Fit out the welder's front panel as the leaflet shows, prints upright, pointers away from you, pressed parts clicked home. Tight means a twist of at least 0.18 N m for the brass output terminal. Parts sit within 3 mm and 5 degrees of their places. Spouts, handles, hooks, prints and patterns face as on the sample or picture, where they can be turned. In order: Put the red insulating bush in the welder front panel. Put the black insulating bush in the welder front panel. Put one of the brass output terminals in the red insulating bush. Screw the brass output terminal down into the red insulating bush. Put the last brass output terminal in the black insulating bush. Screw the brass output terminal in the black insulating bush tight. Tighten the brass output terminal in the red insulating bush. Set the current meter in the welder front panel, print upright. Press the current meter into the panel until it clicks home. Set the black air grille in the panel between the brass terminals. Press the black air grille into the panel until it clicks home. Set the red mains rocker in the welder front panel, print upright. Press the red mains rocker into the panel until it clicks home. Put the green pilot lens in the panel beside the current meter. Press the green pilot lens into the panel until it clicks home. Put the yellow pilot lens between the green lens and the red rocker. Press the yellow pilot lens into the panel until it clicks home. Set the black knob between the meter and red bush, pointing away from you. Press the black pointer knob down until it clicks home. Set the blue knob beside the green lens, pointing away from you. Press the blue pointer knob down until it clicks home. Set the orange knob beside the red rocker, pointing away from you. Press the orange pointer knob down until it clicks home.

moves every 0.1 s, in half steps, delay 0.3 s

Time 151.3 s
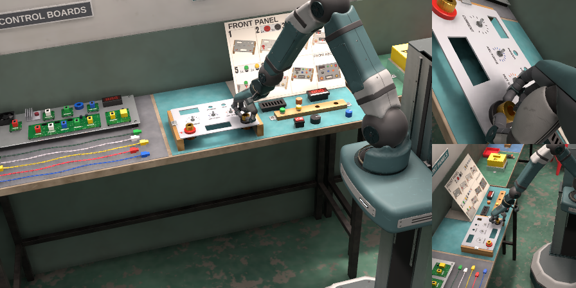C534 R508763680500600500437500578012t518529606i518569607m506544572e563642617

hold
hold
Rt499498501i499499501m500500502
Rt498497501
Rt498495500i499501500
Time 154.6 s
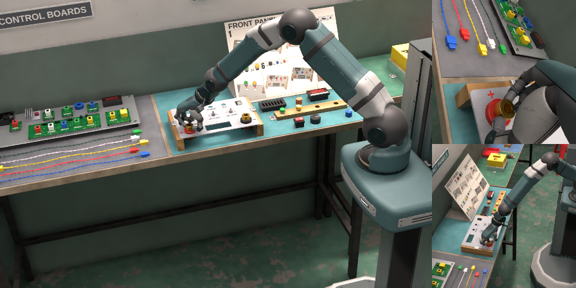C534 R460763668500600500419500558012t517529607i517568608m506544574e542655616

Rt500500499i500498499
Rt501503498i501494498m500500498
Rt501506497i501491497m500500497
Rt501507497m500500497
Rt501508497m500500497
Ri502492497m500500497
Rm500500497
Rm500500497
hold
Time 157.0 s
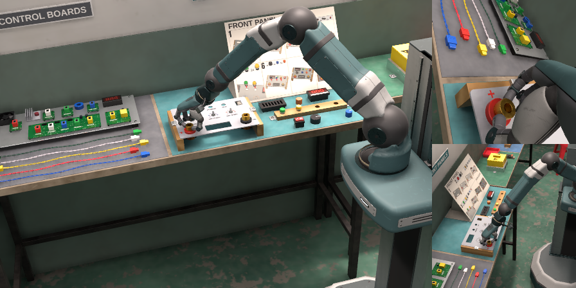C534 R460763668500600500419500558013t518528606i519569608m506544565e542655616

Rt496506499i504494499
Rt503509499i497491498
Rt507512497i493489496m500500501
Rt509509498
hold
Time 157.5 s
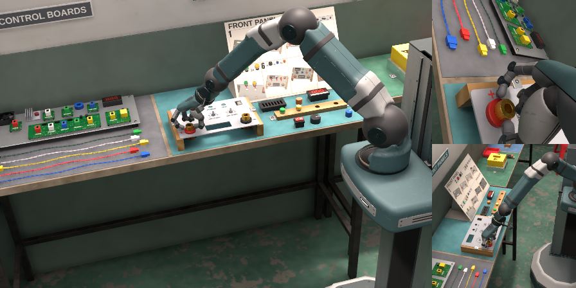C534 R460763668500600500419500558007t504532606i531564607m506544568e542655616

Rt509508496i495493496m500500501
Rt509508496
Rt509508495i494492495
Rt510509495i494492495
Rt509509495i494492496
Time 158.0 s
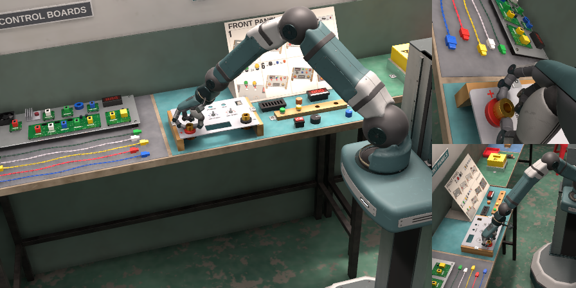C534 R461763669500600500419500558006t508533607i527563608m506544569e542655616

Rt508510495
Rt507510495i498490496
Rt503500499i498500499
Rt502498499i498503499
Rt501497499i498505499
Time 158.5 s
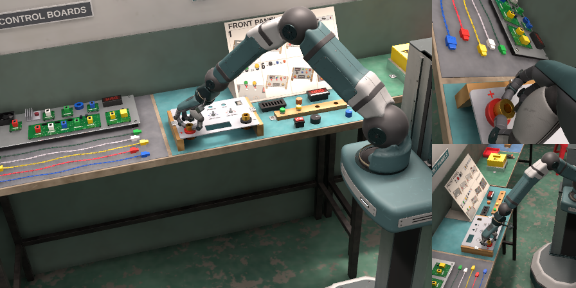C534 R460763669500600500419500558010t517530607i519566608m506544570e542655616

Rt498498500i501504500
Rt492499500i507501500
Rt487501500i513498500
Rt486503500i513495500
Rt492505500i507494500
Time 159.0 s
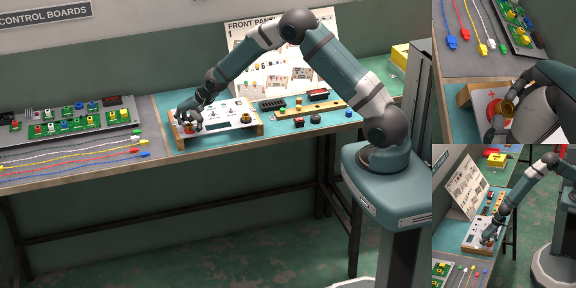C534 R460763668500600500419500558015t518528606i518571608m506544570e542655616

Rt500508499i500492499
Rt506511498i495489497
Rt508512497i494489496
Rt508509498i495493497
Rt509508497
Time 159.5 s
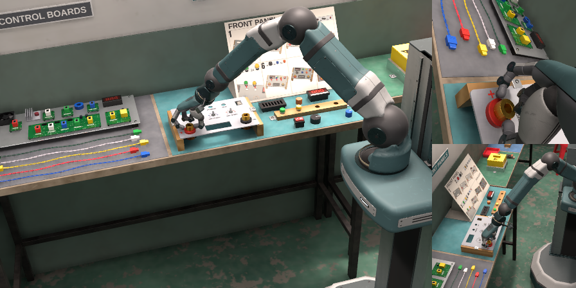C534 R461763668500600500419500558005t505533606i530562607m506544570e542655616

Rt510508496i494493495
Rt510508495i494493495
Rt510509495i493493495
Rt510509495i494492495
Rt509510495i495491495
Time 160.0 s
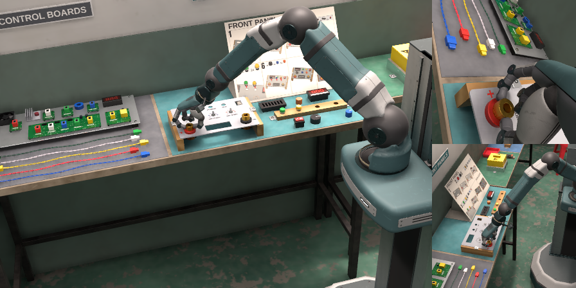C534 R461763669500600500419500558006t509533607i527563609m506544570e542655616

Ri497490495
Rt506511495
Rt502498499i498502499
Rt502497499i499505499
Rt500497500i500505500
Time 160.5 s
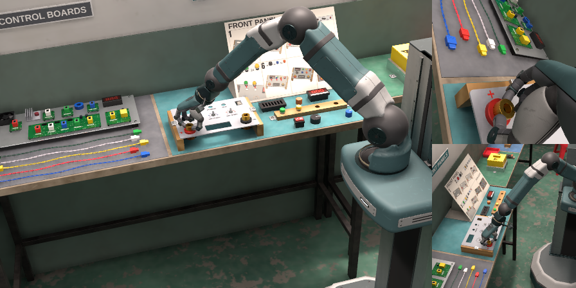C534 R460763669500600500419500558010t518530607i518566608m506544570e542655616

Rt495498500i505503500
Rt489500500i511499500
Rt485503500i513496500
Rt489505500i510494500
Rt497507499i503493499
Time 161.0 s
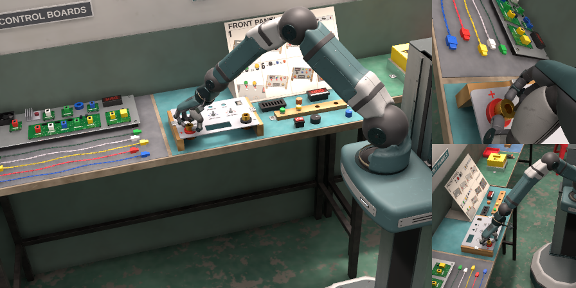C534 R460763668500600500419500558015t517527607i520571608m506544570e542655616

Rt504510498i496490498
Rt507512497i493489496
Rt508509498
Ri495493496
Rt509508496i495493496
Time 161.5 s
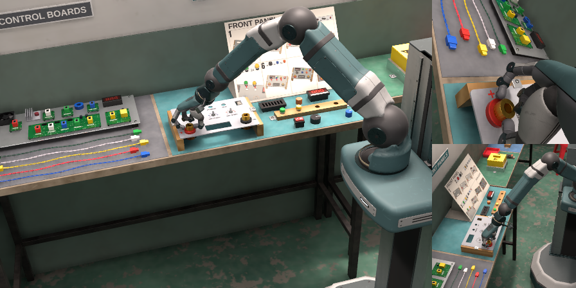C534 R461763668500600500419500558004t506534606i529562607m506544570e542655616

Rt509508495i494493495
Rt510508495i494493495
Rt510509495i494492495
Rt510509495i495491495
Rt508510495
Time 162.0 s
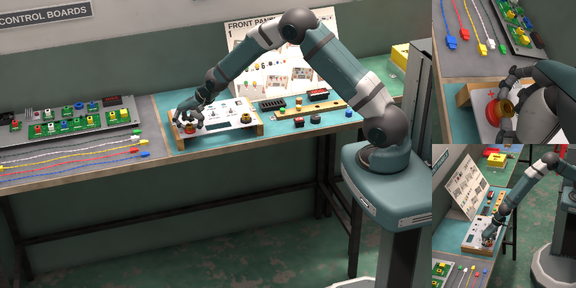C534 R461763668500600500419500558007t510532607i526564608m506544570e542655615

Rt506510495i498490496
Rt503499500i498501500
Rt503498500i498504500
Rt502497499i499505499
Rt498498499i503504499
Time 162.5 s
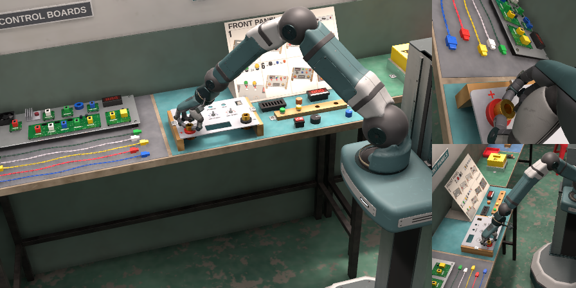C534 R460763668500600500419500558010t517530607i518566608m506544570e542655616

Rt491499500i508501500
Rt487502500i513497500
Rt487504500i512495500
Rt493506500i506494500
Rt501509499i499491499
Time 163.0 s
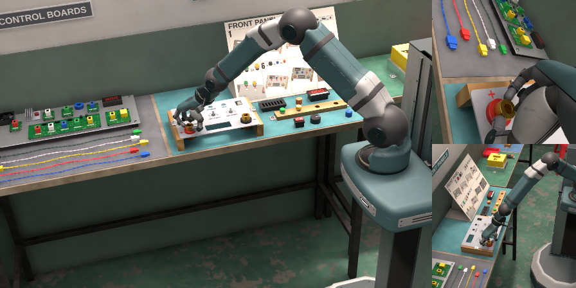C534 R460763668500600500419500558015t513527606i523571608m506544570e542655616

Rt507511498i494489497
Rt509509497i494491496
hold
Rt509508497i495493496
Rt510508496i494493496
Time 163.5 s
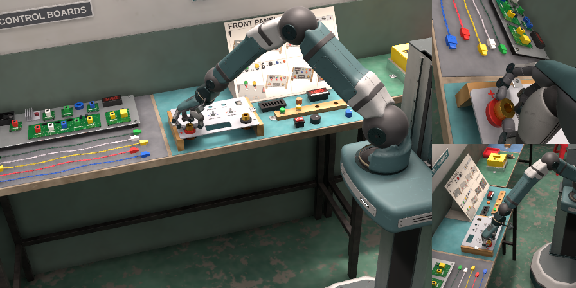C534 R461763668500600500419500558003t505534607i530562608m506544570e542655616

Rt511508496i494493496
Rt512508495i494493495
R502502502500500500500t512509495i494492495
Rt512509494i495492495
Ri496491495
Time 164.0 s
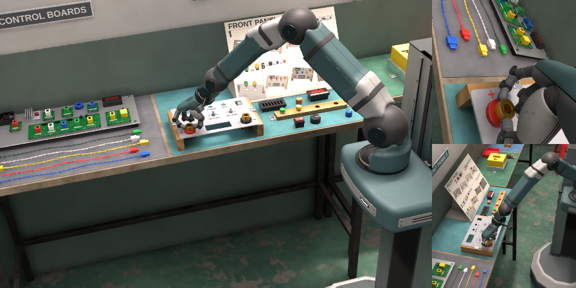C534 R460763668500600500418500558006t508533607i525564608m506544570e542655615

Rt508499499i497500499
Rt505498499i498502499
Rt503496500i499505500
Rt499497500i501504500
Rt493499500i506502500
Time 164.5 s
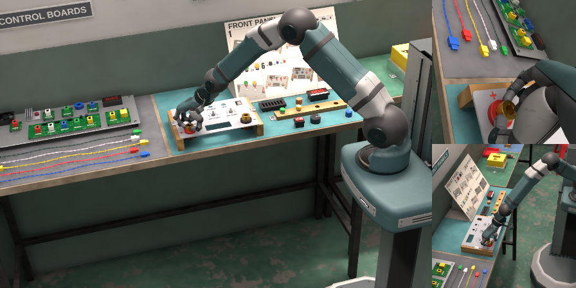C534 R460763668500600500418500558010t519530606i518567608m506544570e542655615

Rt487501500i511498500
Rt486503500i513496500
Rt490505500i508495500
Rt498507500i501493499
Rt505511498i495490497
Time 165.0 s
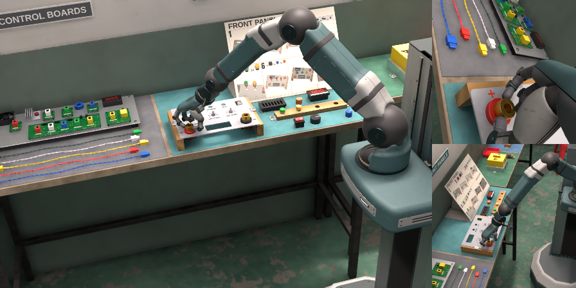C534 R461763669500600500418500558014t510528606i526569608m506544570e542655616

Rt508512497i494489496
Rt508508497
Rt509508496i495492496
Rt509507496i494493496
Rt510507496i493493496
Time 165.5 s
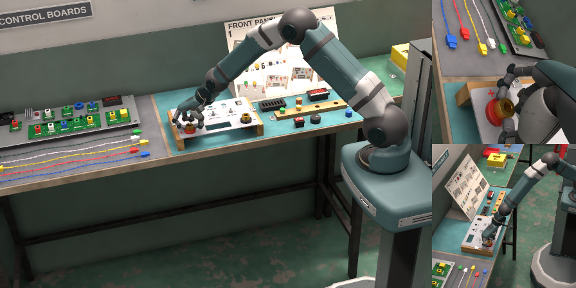C534 R461763669500600500419500558003t506535607i529562608m506544570e542655616

Rt510508495
Rt510509495i494493495
R501500506t510509495i495492495
Rt508509495i495492495
R504500511t506509495i497492496
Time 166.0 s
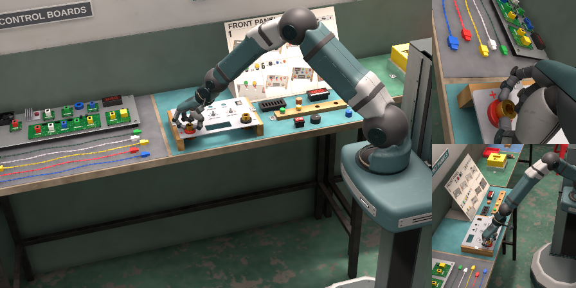C534 R460763667500600500418500557007t513532607i524564608m506544570e542655615

R508498513t502507497i499494497
Rt502500499i499500499
Rt499493501i498507501
hold
hold
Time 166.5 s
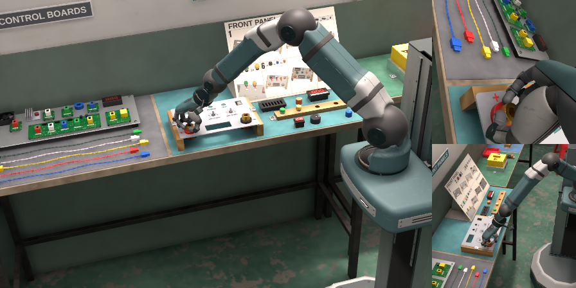C534 R459763667500600500418500557005t521534605i519564607m506544570e542655615

R497500495t498499500i500502500
R497500495
R498500498t501500500
Rt500499500i500499500m500500502
Rt498497500m500500505
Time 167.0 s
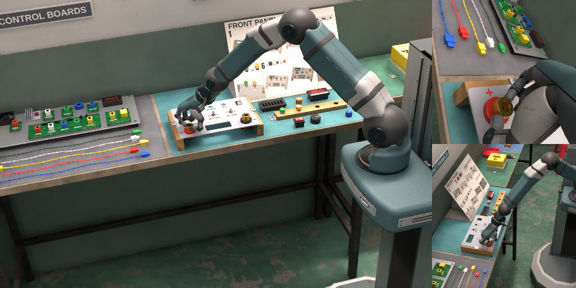C534 R461763669500600500419500558015t519527606i517571608m506544570e542655616

hold
R502494502t497495500i499502499
R502478502t499496500
R502462500
R500458500i500501500
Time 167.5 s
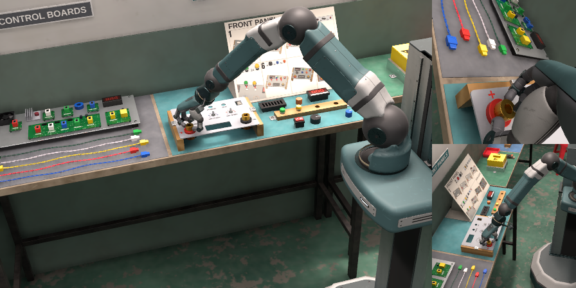C534 R460763668500600500418500558017t518525606i517570608m506544574e542655615

R500464500
R500480500
hold
hold
hold
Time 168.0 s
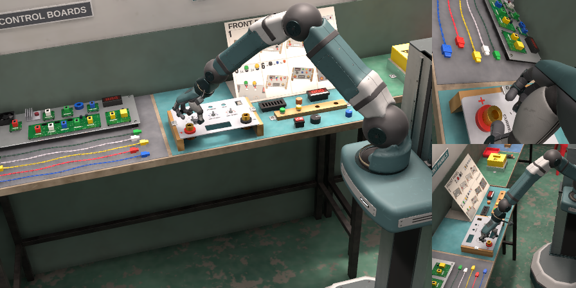C534 R461754669500600500418500558022t517521606i517572607m506544574e545651613

Rt500499502i500502503m500499501
Rt501493510i500510512m499502515
Rt500482517i501522517m498515536
Rt501472514i503528512m498547546
Rt498475506i505518505m499558533
Ri504509500m500541513
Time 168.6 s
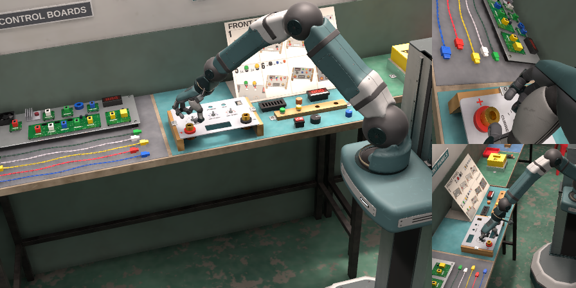C534 R461754668500600500418500558037t518514617i516585620m505546592e545651613

Rt498493499i502503499m500523501
hold
hold
R515496509500502500500t500516501i500489500m500488500
R535494520500506500500t500512501m500488500
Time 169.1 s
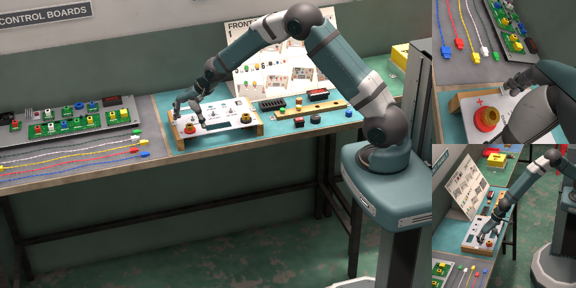C534 R461754668500600500418500558096t515487623i521603625m504606625e545651613

R559494534500512500500t500514501i500490500m500488500
R578496545500516500500t500512500i500490500m500488500
R592498554500518500500t500513500i500489500m500488500
R600498559500520500500t500502500i500501500m500497500
R602500559500520498500t500505500i500498500m500498500
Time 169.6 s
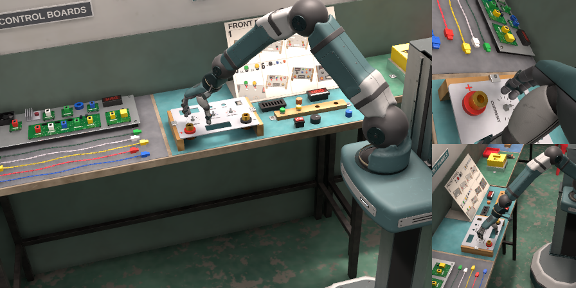C534 R471753675500600500423500564070t515505625i521589626m504591625e550647615

R602500559500520498500t500503500i500496500m500495500
R604502560500522498500t500503500i500497500m500495500
R603500562500522500500t500502500i500496500m500496500
R601500561500522500500t500506499i500496499m500498499
R604500560500522500500t500501500i500498500m500499500
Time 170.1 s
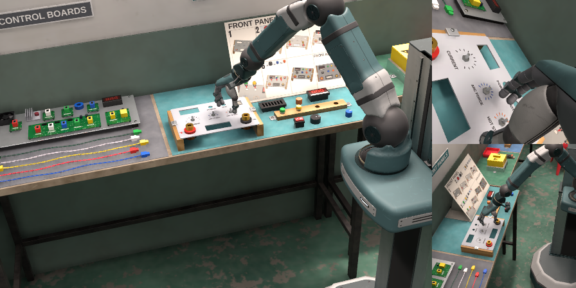C534 R499753691500600500438500578053t515513625i521582626m504581626e561643619

R604500560500522500500
R604498560500522500500i500501500
R604500560500522498500
R604500560500522498500
R604500560500522500500
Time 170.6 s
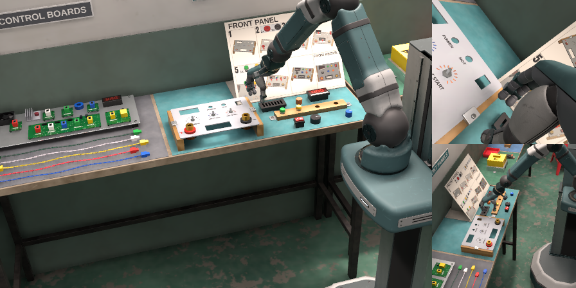C534 R522753705499600500453500588050t515515625i521580626m504580625e571642623

R602500559500522500500
R596504556500520500500
R585510549500516500500
R563516535500512500500
R539518523500508500500
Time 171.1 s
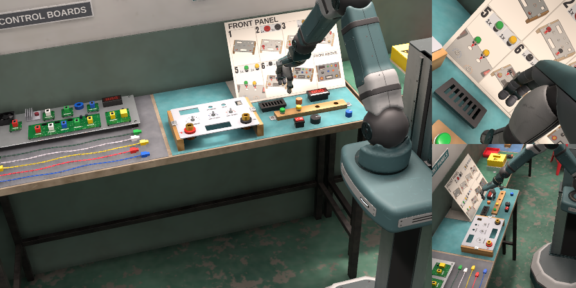C534 R548753720500600500472500596050t515514625i521580625m504580625e579644629

R521512510
R510504504
hold
hold
B499500500
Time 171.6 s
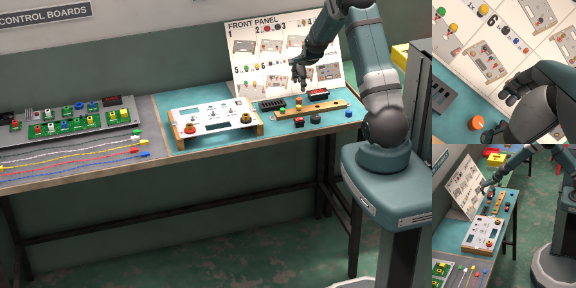C534 R557757725500600500478500598050t515514625i521580625m504580625e582647633

B490500500
B475500499
B460500498
B454500498
B458500498
